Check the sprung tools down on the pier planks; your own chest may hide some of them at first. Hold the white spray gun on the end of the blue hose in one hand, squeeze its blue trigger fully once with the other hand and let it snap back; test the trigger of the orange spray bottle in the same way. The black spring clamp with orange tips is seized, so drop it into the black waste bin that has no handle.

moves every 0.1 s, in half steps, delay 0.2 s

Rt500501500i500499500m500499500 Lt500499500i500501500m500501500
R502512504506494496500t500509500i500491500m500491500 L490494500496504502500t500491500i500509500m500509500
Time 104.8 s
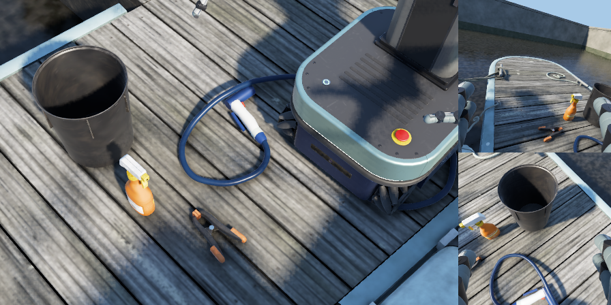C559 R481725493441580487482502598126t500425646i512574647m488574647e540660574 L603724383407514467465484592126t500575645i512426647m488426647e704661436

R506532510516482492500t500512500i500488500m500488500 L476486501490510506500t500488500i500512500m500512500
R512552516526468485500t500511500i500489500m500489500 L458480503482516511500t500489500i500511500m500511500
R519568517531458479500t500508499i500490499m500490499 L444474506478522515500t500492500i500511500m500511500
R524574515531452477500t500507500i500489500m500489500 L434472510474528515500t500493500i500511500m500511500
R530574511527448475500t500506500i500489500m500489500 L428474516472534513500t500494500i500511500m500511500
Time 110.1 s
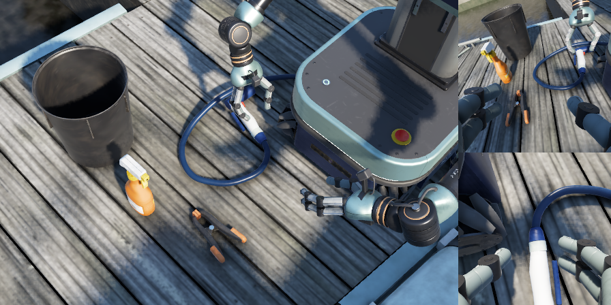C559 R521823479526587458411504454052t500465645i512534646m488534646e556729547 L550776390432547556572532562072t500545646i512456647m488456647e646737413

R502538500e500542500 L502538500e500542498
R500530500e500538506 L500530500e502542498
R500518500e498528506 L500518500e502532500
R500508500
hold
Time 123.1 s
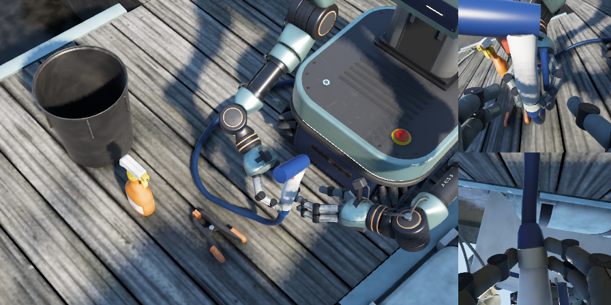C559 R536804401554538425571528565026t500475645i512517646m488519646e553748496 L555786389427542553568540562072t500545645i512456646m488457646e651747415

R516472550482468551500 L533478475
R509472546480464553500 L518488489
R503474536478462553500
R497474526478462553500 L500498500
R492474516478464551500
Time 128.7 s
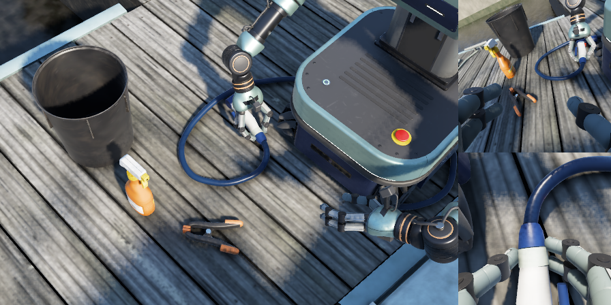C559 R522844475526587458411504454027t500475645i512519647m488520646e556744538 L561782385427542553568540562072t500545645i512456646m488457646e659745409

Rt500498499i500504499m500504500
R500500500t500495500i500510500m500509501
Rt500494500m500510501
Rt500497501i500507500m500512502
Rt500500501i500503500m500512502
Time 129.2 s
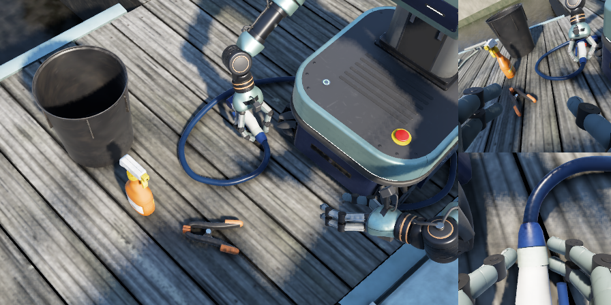C559 R523844475526587458411505454037t500470645i512525647m488522645e556744538 L561782385427542553568540562072t500545645i512456646m488457646e659745409

Rm500512502
Rm500512503
Rm500512503
Rm500512503
Rm500512503
Rm500513503
R494490500t500496500i500504500m500519502
R490468506m500520502
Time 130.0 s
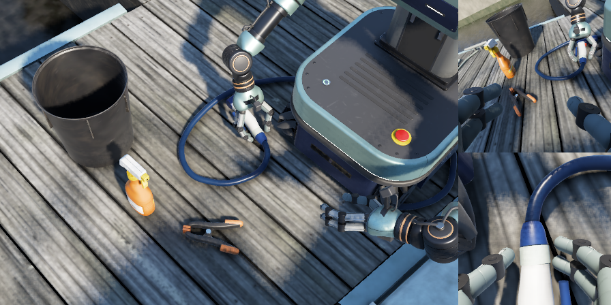C559 R523844475526587458411505454043t500469646i512530647m488529647e556743538 L561782385427542553568540562072t500545645i512456646m488457646e659745409

R484444512m500508500
R478424513m500494499
R470418503m500490499
R466422485m500492499
R463436475
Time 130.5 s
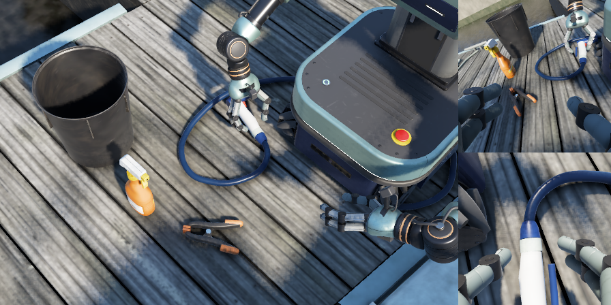C559 R517827477526587458411505454053t500465646i512533647m488537647e554739548 L561782385427542553568540562072t500545645i512456646m488457646e659745409

R467458473
R477476481
R490488490m500499500
hold
hold
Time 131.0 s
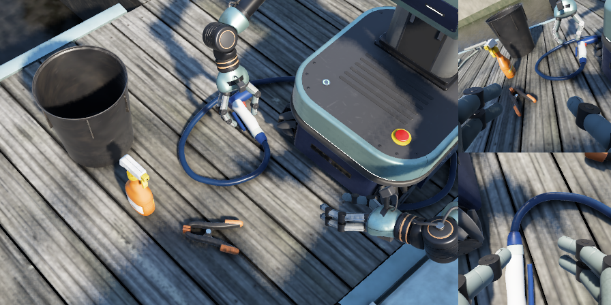C559 R511819472526587458411505454052t500465646i512533647m488535647e548738548 L561782385427542553568540562072t500545645i512456646m488457646e659745409

hold
R473502483502516504500t500492500i500508500m500507500
R445502464502532508500t500483500i500517500m500516500
R418498446502548512500t500476500i500524500m500523500
R404492439500558514500t500480499i500520499m500520499
R398482431494562514500t500488499
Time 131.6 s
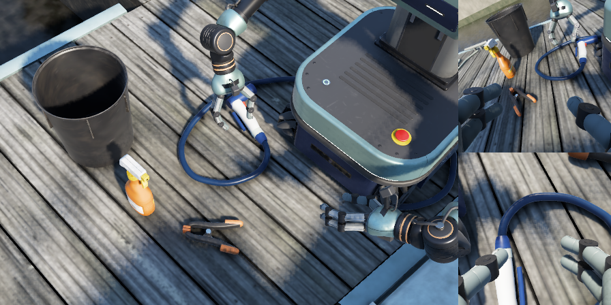C559 R503819467517588456405502468072t500455646i512544647m488544647e547741543 L561782385427542553568540562072t500545645i512456646m488457646e659745409

R400474431490560514500
R400464429486562514500i500502500m500502500
R406458431482558513500
R408448429476556511500
R412440429472554511500
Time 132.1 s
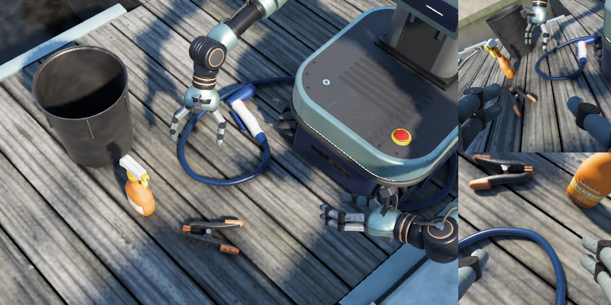C559 R473812447476583450405490529104t500439645i512560647m488560646e544745528 L561782385427542553568540562072t500545645i512456646m488457646e659745409

R420436432468548509500
R430436436468542509500
R446444450474534507500
R465456463480524505500
R481476483488510502500
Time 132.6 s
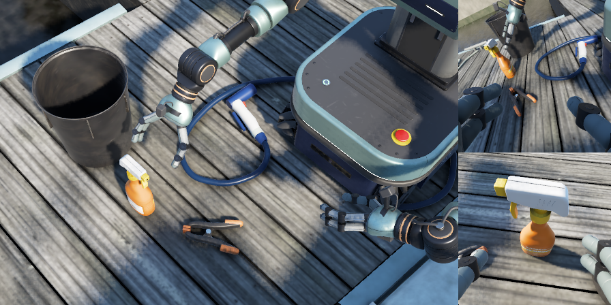C559 R453797430450568446424496565104t500439645i512560647m488560646e540747514 L561782385427542553568540562072t500545645i512456646m488457646e660745409

hold
hold
hold
R502502500 L500502500
R500512500e502516498 L500512500e500516500
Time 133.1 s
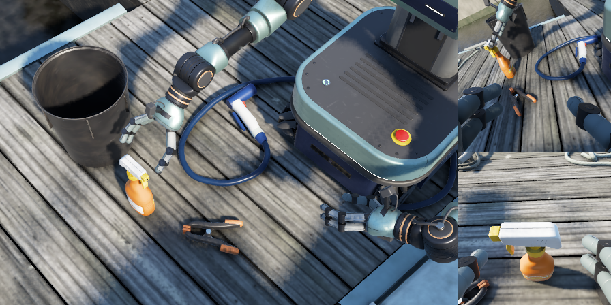C559 R450793427445563445429500570104t500439645i512560647m488560646e539747512 L561782385427542553568540562072t500545645i512456646m488457646e660745409

R500526500e500532500 L500526500e500532500
R500540502e500542500 L500540500e500542500
R500548500e502544498 L500550502e496544500
R500550500e502542496 L500550502e496544502
R502546500e502542498 L500546500e498542500
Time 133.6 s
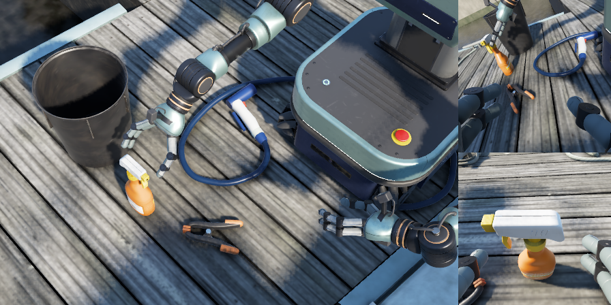C559 R450802427445563445429500570104t500439645i512560647m488560646e539755512 L561791385427542553568540562072t500545645i512456646m488457646e659753409

R500538500e502542500 L500540500e500542498
R500540500e502542500 L500540500e500542500
R500540500e500542500 L502540500e500542500
R500536500e502540500 L500536500e500540500
R500538500e502542500 L500538500e500542500
